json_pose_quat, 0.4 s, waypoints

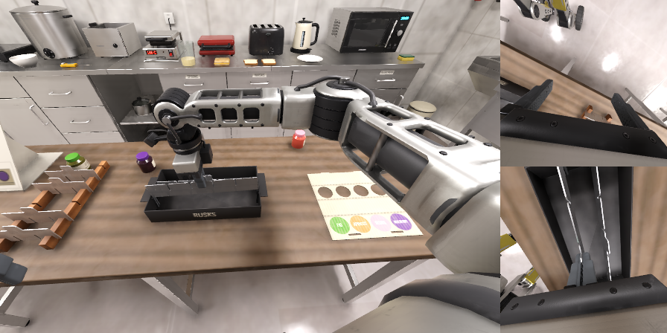R 467 -20 962, -2 -6 -100, 95 -30 0, 1. L 300 301 1059, 0 0 -100, 0 100 0, 110. Base. Head -20 44. Camera 117 -28 1336, 67 -25 -70, -34 -94 0
{"right": {"position": [0.467, -0.020, 0.962], "rotation": [0.018, 0.806, 0.592, -0.024], "gripper": 0.001}, "left": {"position": [0.300, 0.301, 1.059], "rotation": [0.000, 0.001, -1.000, 0.000], "gripper": 0.110}, "base": [0.000, 0.000, 0.000], "head": [-0.351, 0.770]}

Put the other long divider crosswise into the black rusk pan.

{"right": {"position": [0.467, -0.021, 0.945], "rotation": [0.009, 0.806, 0.592, -0.010], "gripper": 0.000}}
